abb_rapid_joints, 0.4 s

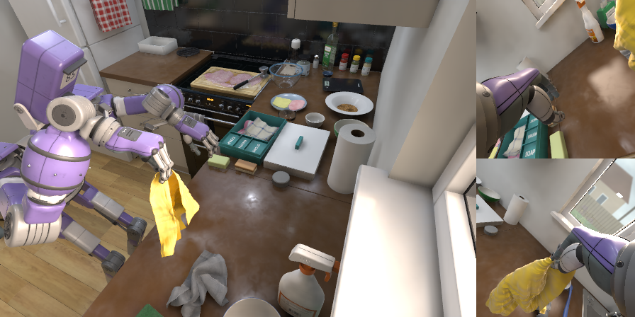R joints 125 29 -40 87 51 -100 27, 622 -158 324, 29 0 -96, 94 16 29, 0, tips 13 44 123, 22 50 125, 2 48 126, -12 47 122. L joints 117 31 -60 104 48 -99 51, 595 94 171, 17 10 -98, -98 8 -16, 35, tips 15 -22 124, 21 -72 126, 4 -72 125, -13 -72 122. Torso joints 369. Base. Camera 934 -534 754, -25 71 -66, 96 29 -5
T_ROB_R: MoveAbsJ [125.2,29.3,-40.5,86.8,50.9,-99.7,27.0], vmax, fine, tool0;
T_ROB_R: g_MoveTo 0.0;
T_ROB_R: Set_thumb [13.4,44.1,123.4];
T_ROB_R: Set_index [21.8,49.7,125.5];
T_ROB_R: Set_middle [2.2,48.4,125.8];
T_ROB_R: Set_ring [-12.2,46.9,121.7];
T_ROB_L: MoveAbsJ [117.5,30.8,-60.1,103.6,48.3,-99.4,51.3], vmax, fine, tool0;
T_ROB_L: g_MoveTo 34.8;
T_ROB_L: Set_thumb [15.0,-22.2,124.2];
T_ROB_L: Set_index [21.2,-72.1,125.6];
T_ROB_L: Set_middle [4.1,-72.0,125.1];
T_ROB_L: Set_ring [-12.6,-72.0,121.9];
Set_torso [368.8];
Set_base [0.0,0.0,0.0];

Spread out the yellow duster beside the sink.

T_ROB_R: MoveAbsJ [123.1,30.8,-37.6,86.7,57.0,-93.8,14.0], vmax, fine, tool0;
T_ROB_R: Set_thumb [20.3,79.7,102.6];
T_ROB_R: Set_index [18.3,25.7,112.7];
T_ROB_R: Set_middle [5.7,35.6,118.4];
T_ROB_R: Set_ring [-12.2,47.2,121.7];
T_ROB_L: MoveAbsJ [112.0,35.0,-53.0,103.0,53.7,-91.5,52.0], vmax, fine, tool0;
T_ROB_L: Set_thumb [15.1,-22.0,124.3];
T_ROB_L: Set_middle [4.2,-72.4,125.0];
T_ROB_L: Set_ring [-12.5,-72.1,121.9];
Set_base [0.3,0.0,0.0];
